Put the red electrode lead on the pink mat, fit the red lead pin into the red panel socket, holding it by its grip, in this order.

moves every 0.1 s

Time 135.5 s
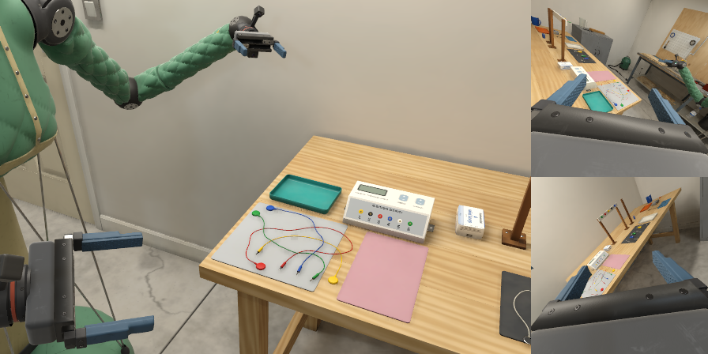C531 R464603358593515534528530409110e302655340 L501593577534508406407486465110e374650651

R499499500 L499498500
R499499500 L498499499
L498501499
R498498499e505504497 L498504500e502505500
Re506507496 L499507500e503509501
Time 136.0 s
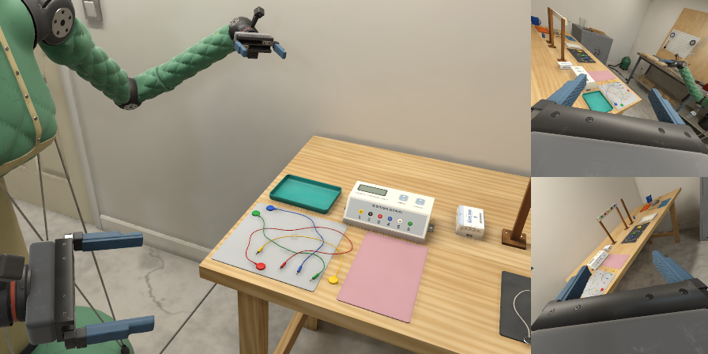C531 R464603358593515534528530409110e302655340 L501594577534508406407486465110e374651651

Re507509495 L499510500e504512501
Re508508494 L499511499e503512501
R499498500e509510493 L499514499e502515500
Re510511492 L498516500e503517500
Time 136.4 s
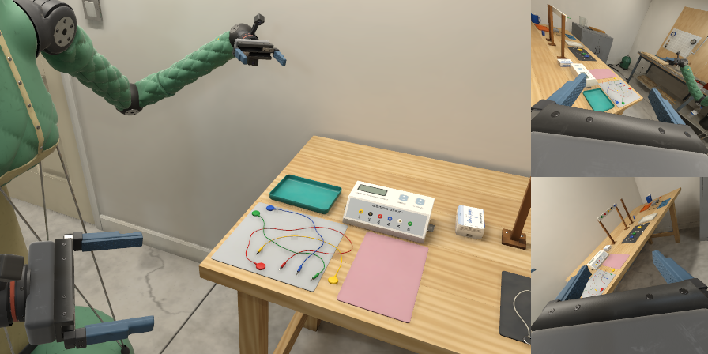C531 R464603358593515534528530409110e305659337 L501600577534509406407486465110e374657651

Re510512492 L498517500e503519500
Re511512491 L499519500e503520501
Re511513491 L499520499e503521501
Re512513491 L499520500e502521501
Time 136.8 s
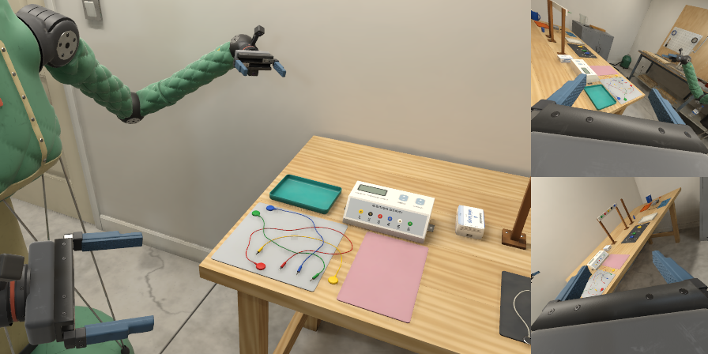C531 R464603358593515534528530409110e308664334 L501609577534509406407486465110e375666651

Re512512492 L498520500e502521500
Re511512492 L498521500e502521500
Re511512492 L499521499e502521500
Re512512492 L499520500e503521500
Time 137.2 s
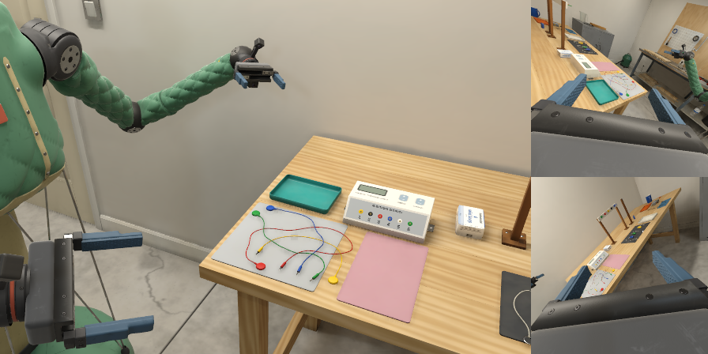C531 R464603358593515534528530409110e312669330 L501618577534509406407486465110e374675651

Re511511492 L499518500e503519501
Re511510492 L499517500e503518501
Re510510493 L499515499e503517501
Re509508495 L498513500e503514501
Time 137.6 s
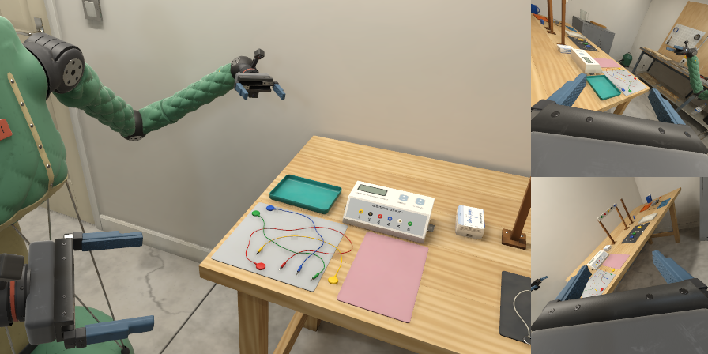C531 R464602358593515534528530409110e316673327 L501626577534508406407486465110e375683651

Re507507496 L498511500e502512500
R498500500e506506497 L499508500e502509500
Re505505498 L499506500e503507500
L499503500
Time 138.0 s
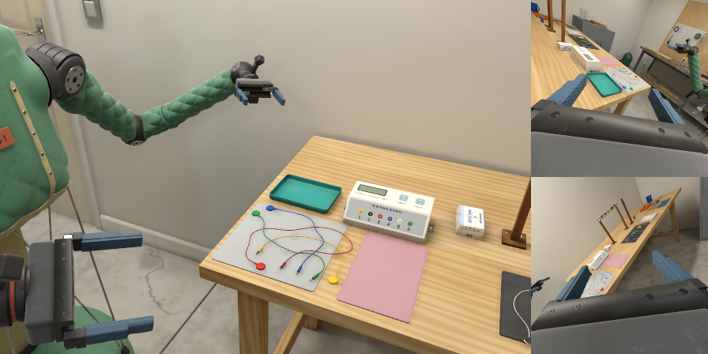C531 R464603358593515534528530409110e318675325 L501630577534508406407486465110e375687651

hold
hold
hold
R506503509499501502460
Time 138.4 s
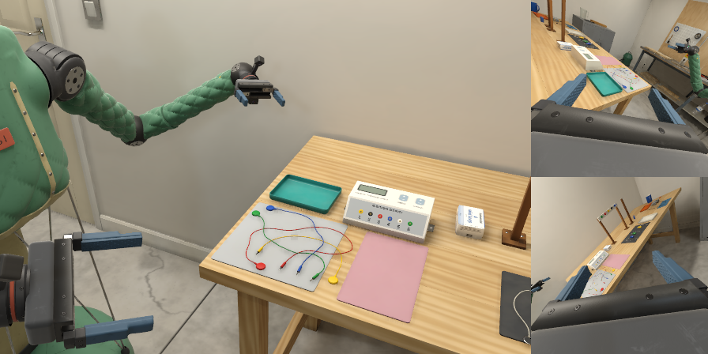C531 R464603358593515533528530409110e318675325 L501631577534509406407486465110e374688651

R513507520499502504460
R520511531498504506460
R524514537498505508500
R527515541497505509500
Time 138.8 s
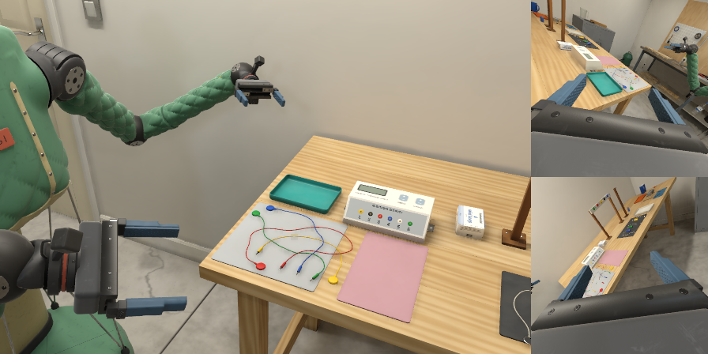C531 R472608369593524528521530407104e329675325 L501631577534509406407486465110e375688651

R526515542497505509460
R526516542497505509460 L498498500
R526516542497505509462
R526515541497505509500
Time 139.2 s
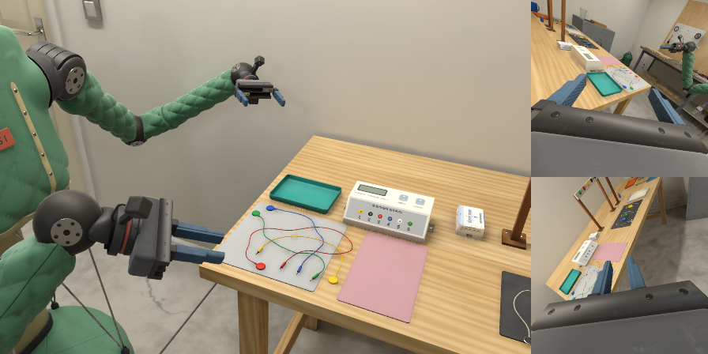C531 R486616389590538519509528404026e351677331 L501631577534509406407486465110e374688651

R525515541498505509500
R526515541498505509500
R526515541497505509500
R526515541497505509500
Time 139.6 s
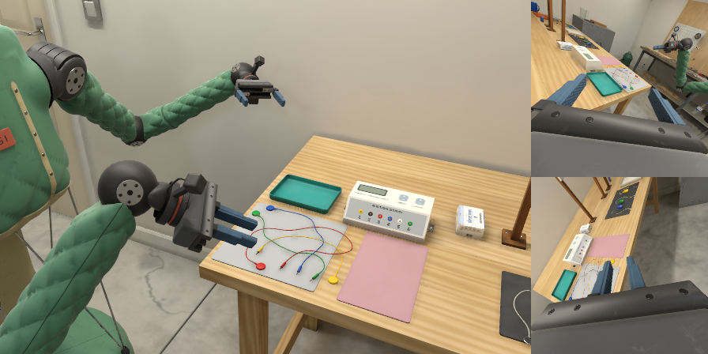C531 R496622404586549512499525403026e373677341 L501631577534509406407486465110e374688651

R525515541497505509500
R526515542497505509500
R525514542497505509500
R525514541498505509500
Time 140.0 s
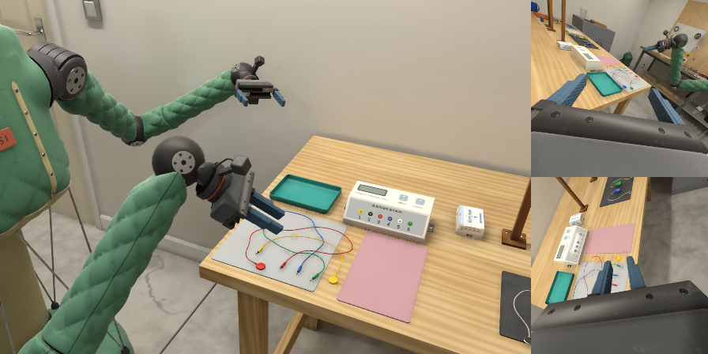C531 R509629424579562503488520403026e393675354 L501631577534508406407486465110e374688651

R525514541498505509500e543484528
R525515541497505509500e542465513
R525514541497505509500e541450504
R525513541498504509500e541445506
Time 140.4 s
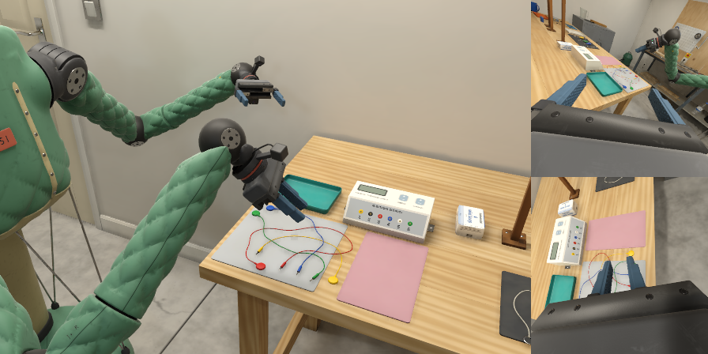C531 R520635440571570495479514403026e411663361 L501631577534509406407486465110e374688651

R525514541498504509500e541451516
R525514541498505510500e541456526
R525514541498505509500e539458531
R525514542498505509500e537462537
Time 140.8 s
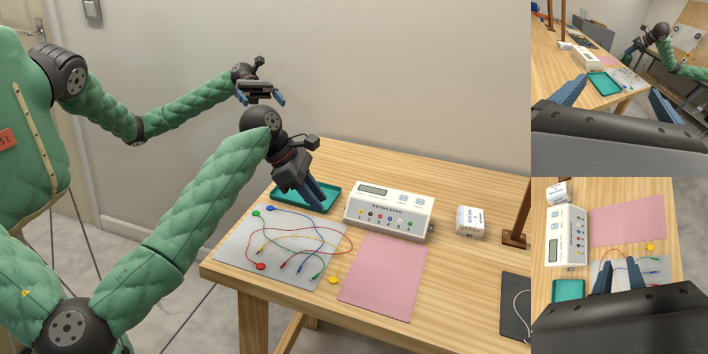C531 R533643459559580487470507405026e428643369 L501631577534508406407486465110e374688651

R524516539498504509500
R525519537498504508500e528482546
R525525531498503506500e523482540
R522529520499502503500e515492531
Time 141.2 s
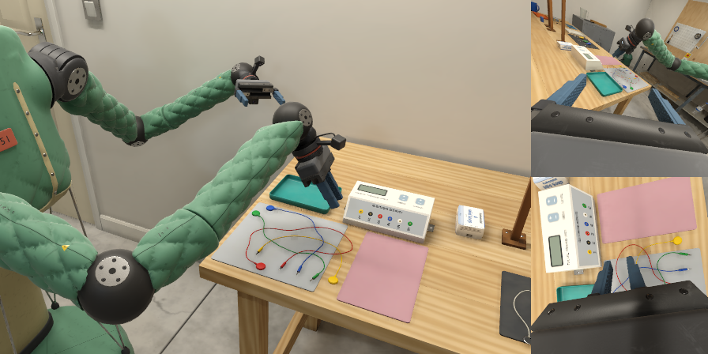C531 R544653474549585481464500407026e439633386 L501631577534508406407486465110e374688651

R517531509
R512527502
R508518501
R504508501
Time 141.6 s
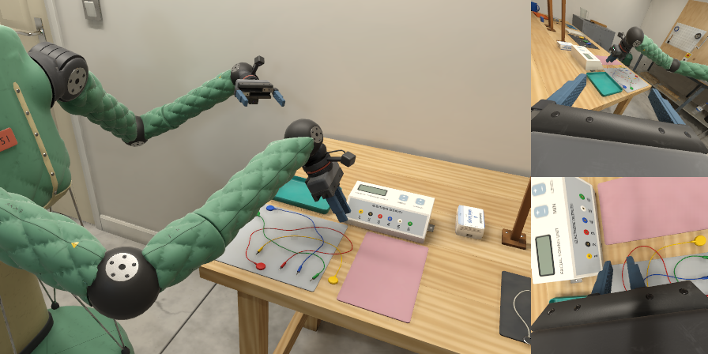C531 R549663475548585481464500407026e441635391 L501631577534509406407486465110e374688651

R500501501500500500500
R499498499
R499498499
hold
hold
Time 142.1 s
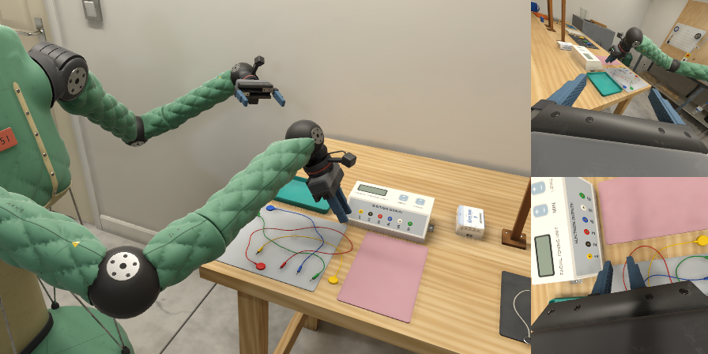C531 R549663476548586481464500407026e441636391 L501631577534508406407486465110e374688651

R498497499
hold
R498497499
hold
hold
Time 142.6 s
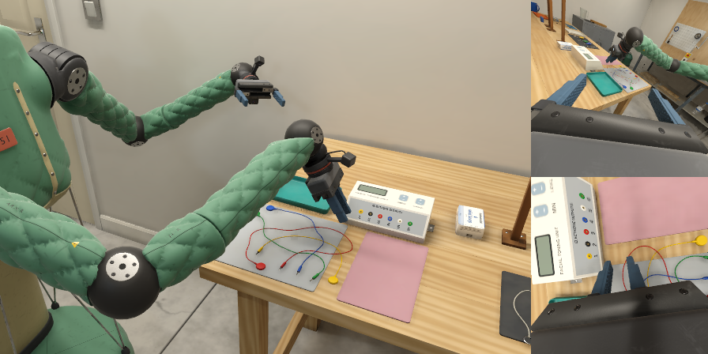C531 R549663475548586481464500407026e441635391 L501631577534508406407486465110e374688651

R498508498500503500490
R498518498500505500500
R498523498500505500500
R498520499501504500500
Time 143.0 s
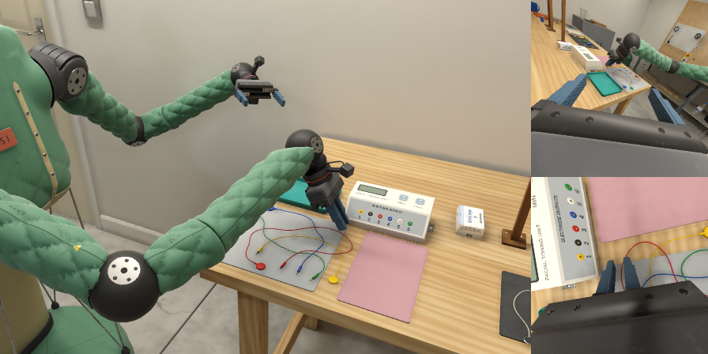C531 R549671475547586478458500409016e440639392 L501631577534508406407486465110e374688651

R498514499
R499508499500501500500
R499503499
hold
hold
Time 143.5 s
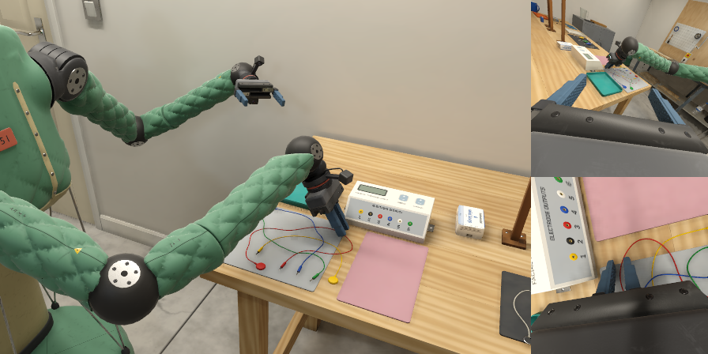C531 R549674475547586478457500410016e440641393 L501631577534508406407486465110e374688651

R499500500500500500484
hold
hold
hold
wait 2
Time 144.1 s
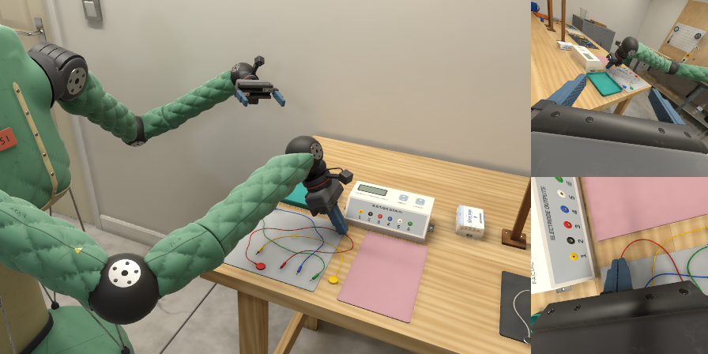C531 R549674475547586478457500410000e440641393 L501631577534508406407486465110e374688651

R499501499
hold
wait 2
R499494499
R500487499
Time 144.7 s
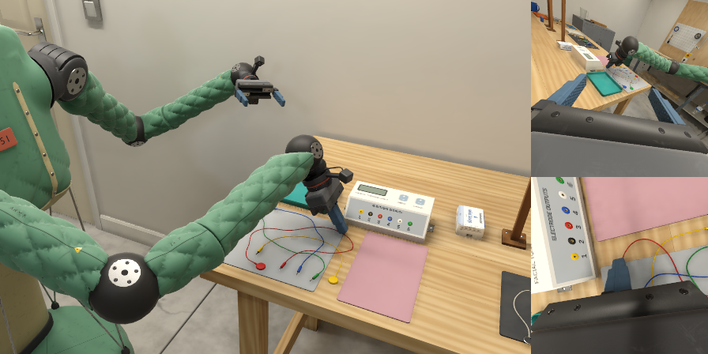C531 R549673475547586478457500410000e440640393 L501631577534509406407486465110e374688651

R502483499
R504483499
R505486498
R505489498
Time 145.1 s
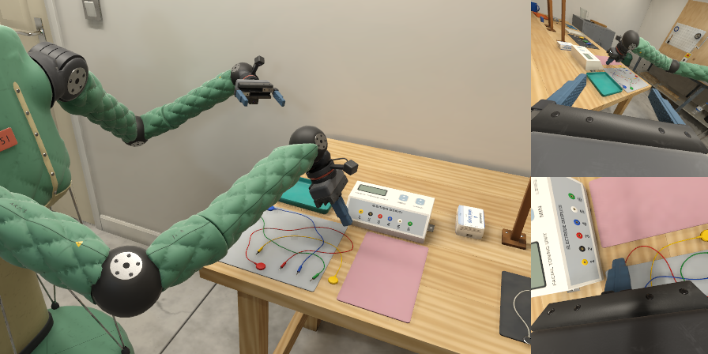C531 R551667474547586478457500410000e441637393 L501631577534508406407486465110e374688651

hold
R500496500
hold
R499498500
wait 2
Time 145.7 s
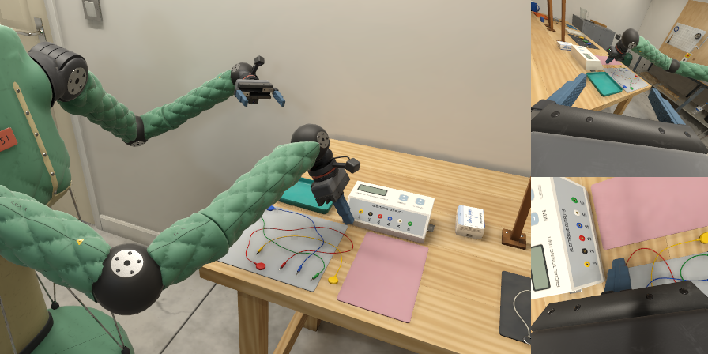C531 R552666474547586478457500410000e441636394 L501631577534508406407486465110e374688651

R498500500502501503516
R496501500504503506500
R495503500506505509500
R494504501507506512500
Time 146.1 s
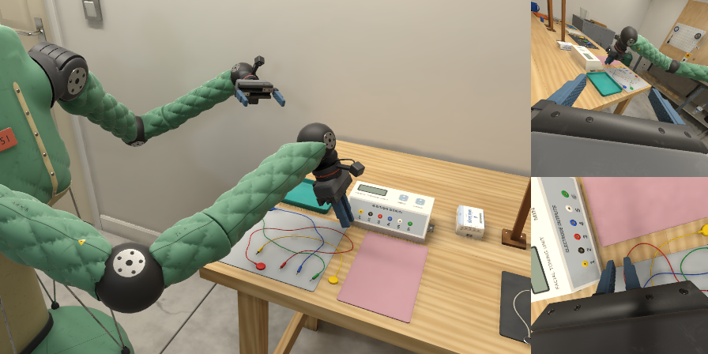C531 R551668475537591481452501412016e442637396 L501631577534509406407486465110e374688651

R494504501508507513500
R494504501508508513500
R494504501508507512500
R493503501508507512500
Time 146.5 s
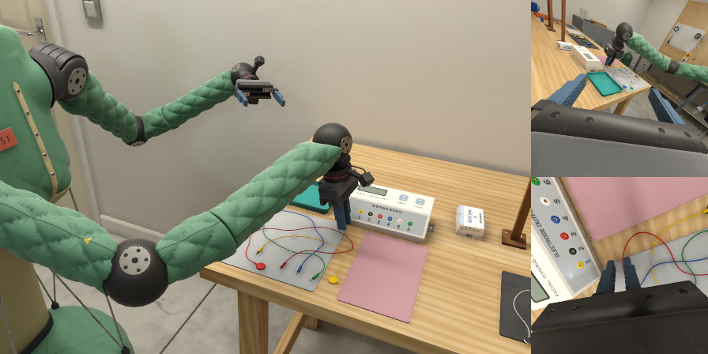C531 R549670475518598490443502418016e443639401 L501631577534508406407486465110e374688651

R494502500507506512500
R495502501506505510500
R496505501505504507500
R496508500503503504500
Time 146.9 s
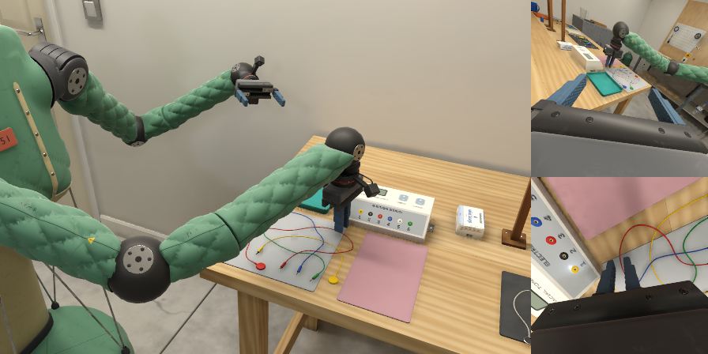C531 R547672476505600497438501422016e443640404 L501631577534508406407486465110e374688651

R498508500
R499506500
R499503499500500500500
hold
hold
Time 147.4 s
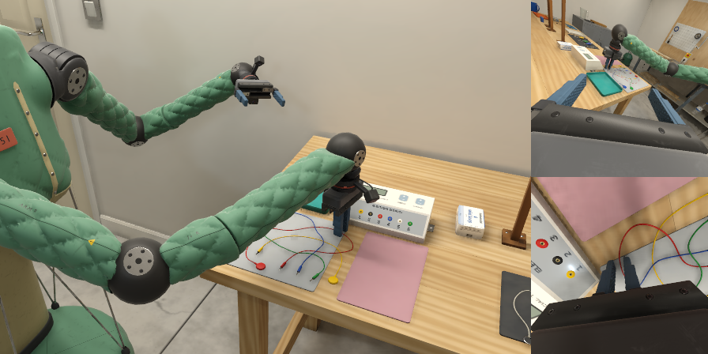C531 R547675476503600498437500423016e443642405 L501631577534508406407486465110e374688651

R499499499500500500484
hold
hold
hold
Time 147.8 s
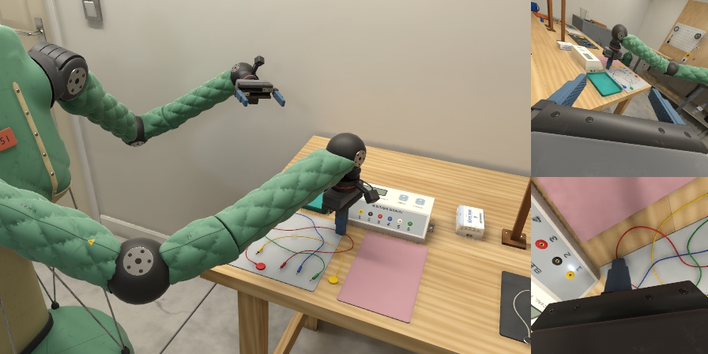C531 R547675476503600498437500423000e443642405 L501631577534509406407486465110e374688651

hold
hold
R499493500
R500486499499500499500
R503482499498499497500e504492507
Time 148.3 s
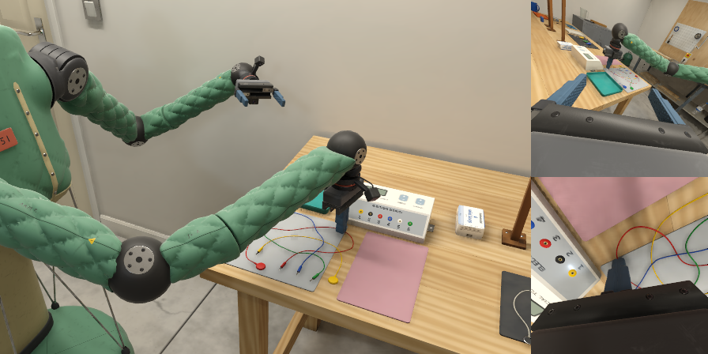C531 R547673476503600497437500423000e443640405 L501631577534509406407486465110e374688651

R505482498497499495500e504492507
R506485498497499495500
R505488498497499496500
R503493499
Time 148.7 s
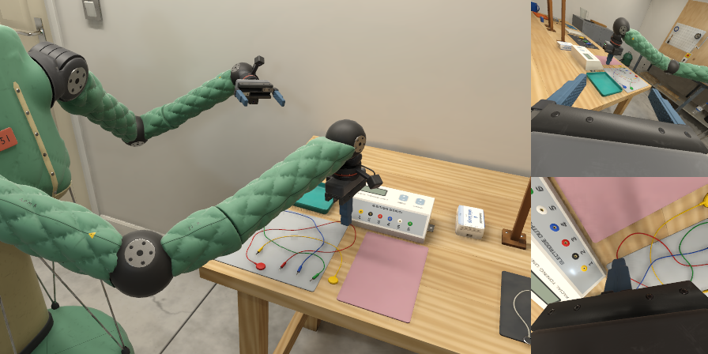C531 R550667475509599493438500421000e444637405 L501631577534508406407486465110e374688651

hold
hold
hold
R505494498499498497500
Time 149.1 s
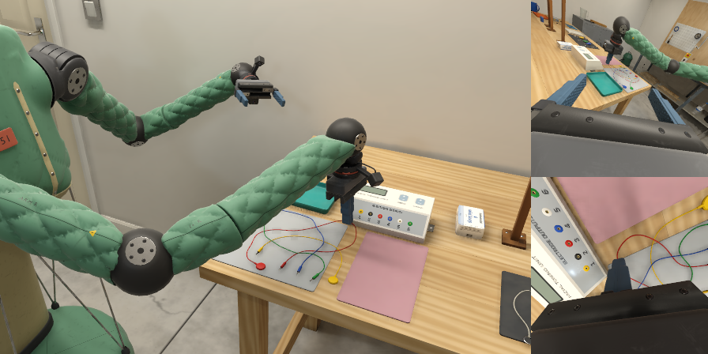C531 R550667475510599492438500421000e445637405 L501631577534508406407486465110e374688651

R512490496497495494500
R520485495494492491500
R524482495493491488500
R527478494493490487500
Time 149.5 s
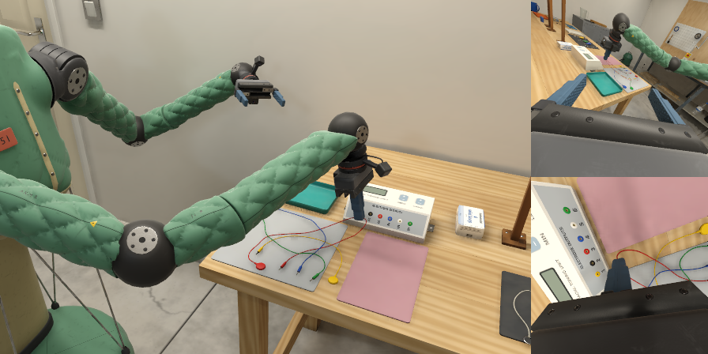C531 R558662474522597487446501416000e446631405 L501631577534508406407486465110e374688651

R529478493493489487500
R534474492493489487500
R536473492494489488500
R538470491496489489500
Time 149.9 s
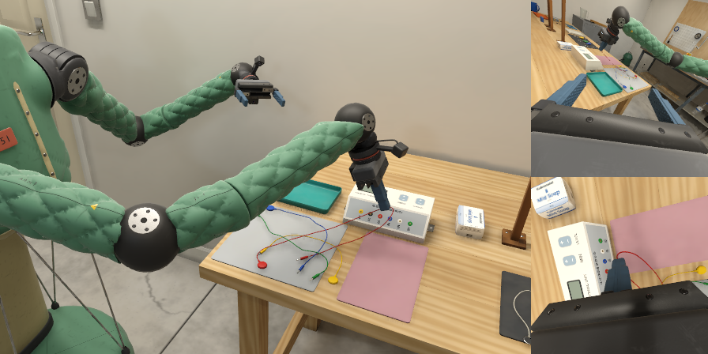C531 R573652470541589482460500408000e448622406 L501631577534509406407486465110e374688651

R537471491497489491500
R537470489498490491500
R536468489498490491500
R529466487498489493500
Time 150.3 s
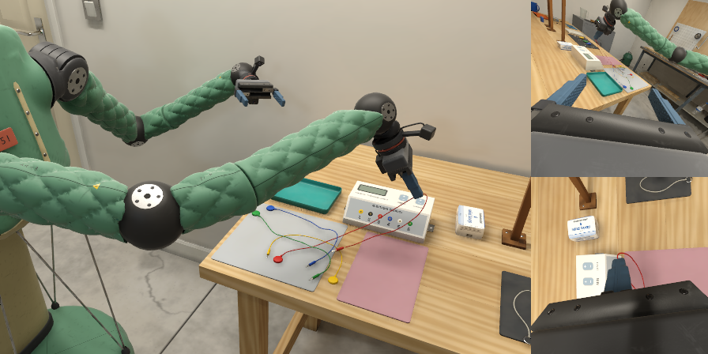C531 R587642467552584486473500404000e451613410 L501631577534508406407486465110e374688651

R523461485499488494500
R512459480500488496500
R504458478500488497500e499488493
R498458478500488498500
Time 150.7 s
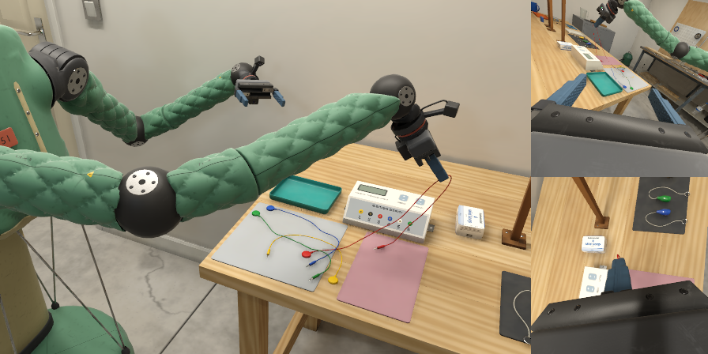C531 R595624459560580495492500400000e450606406 L501631577534508406407486465110e374688651

R495459479500488499500
R490458480500488500500
R485459480500488500500
R478462481500487501500
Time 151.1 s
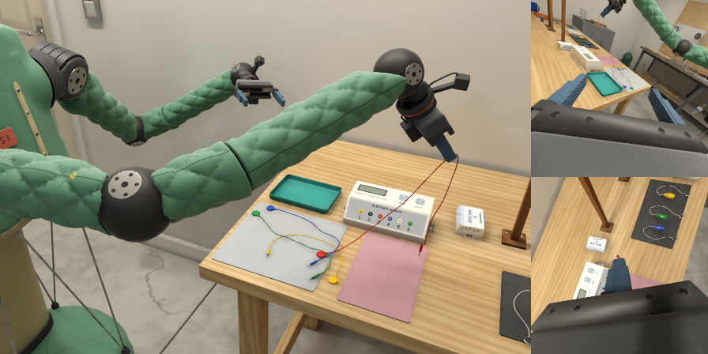C531 R592608451561579505510499400000e448600396 L501631577534508406407486465110e374688651

R475463481500487502500
R473462482500487502500
R473464484500487502500
R472466482500486502500
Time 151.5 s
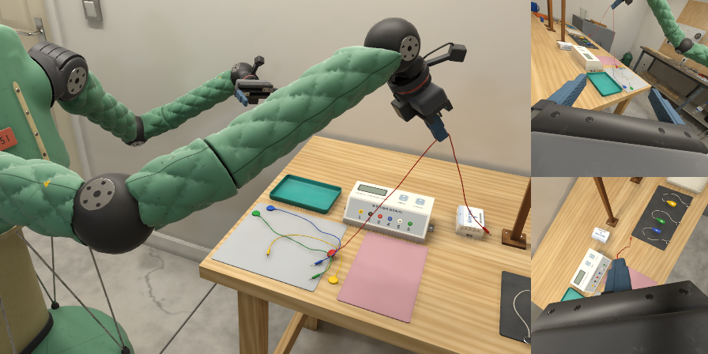C531 R582593444557581516528499404000e444596384 L501631577534508406407486465110e374688651

R470468480500486502500
R468473478500485501500
R466478477500483501500e490505480
R465482474500482501500
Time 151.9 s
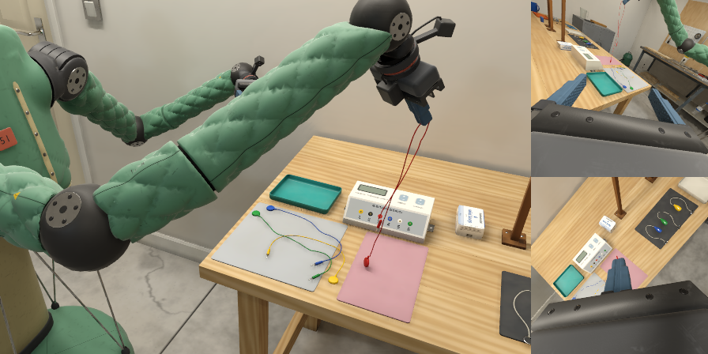C531 R569582435551582527549499413000e438595372 L501631577534508406407486465110e374688651

R467486476500483501500
R470487478500485501500
R473490482501487501500
R480493487501491500500
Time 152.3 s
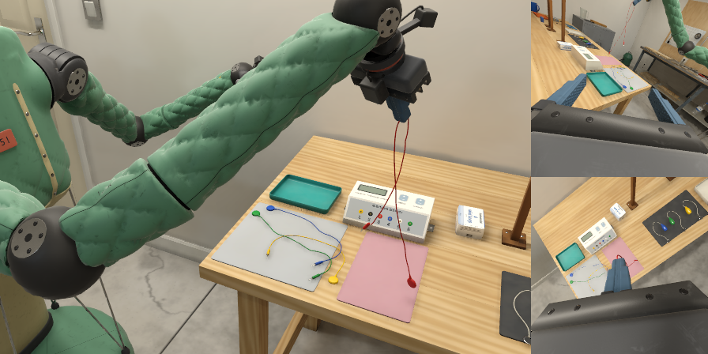C531 R556577426543582538566500425000e432597363 L501631577534509406407486465110e374688651

R486495490500494500500
R492497494500496500500
hold
hold
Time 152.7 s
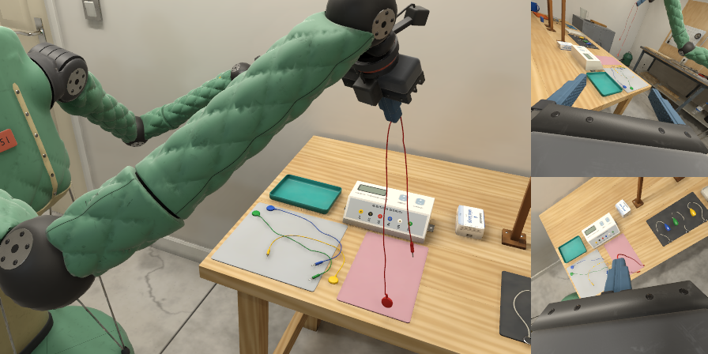C531 R553576423541582541571500430000e431598360 L501631577534508406407486465110e374688651

R498498499
hold
hold
hold
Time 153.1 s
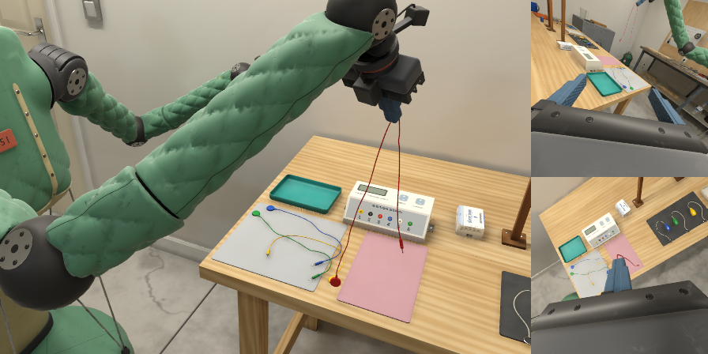C531 R553576423541582541571500430000e431598360 L501631577534508406407486465110e374688651

hold
hold
hold
hold
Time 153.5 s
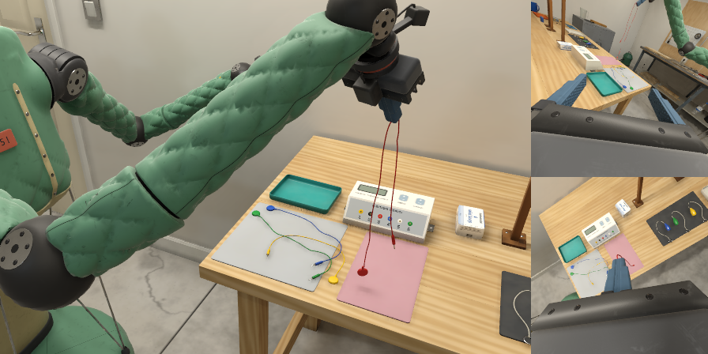C531 R553576423541582541571500430000e431598360 L501631577534508406407486465110e374688651

hold
hold
hold
hold
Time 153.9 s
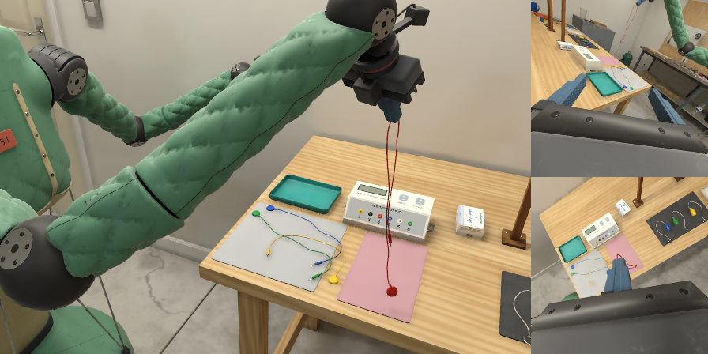C531 R553576423541582541571500430000e431598360 L501631577534508406407486465110e374688651

hold
hold
hold
hold
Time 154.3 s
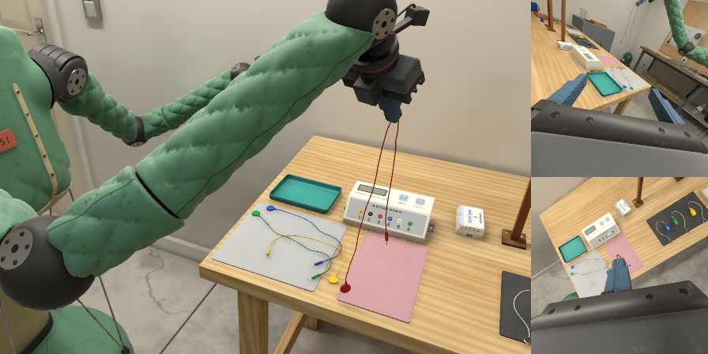C531 R553576423541582541571500430000e431598360 L501631577534508406407486465110e374688651

hold
hold
hold
hold
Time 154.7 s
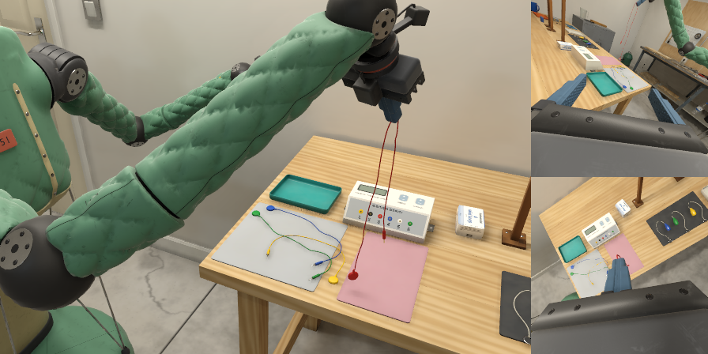C531 R553576423541582541571500430000e431598360 L501631577534508406407486465110e374688651

hold
hold
hold
hold
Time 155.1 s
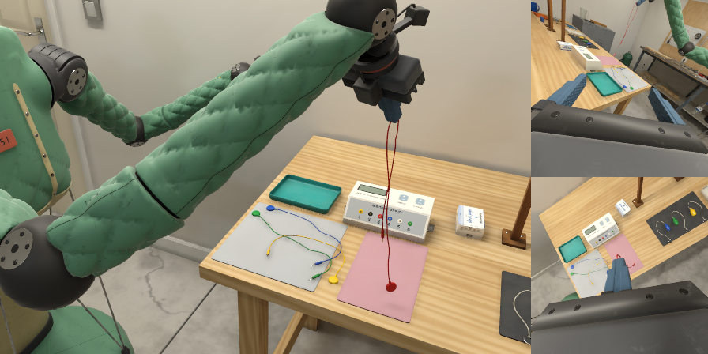C531 R553576423541582541571500430000e431598360 L501631577534508406407486465110e374688651

hold
hold
hold
hold
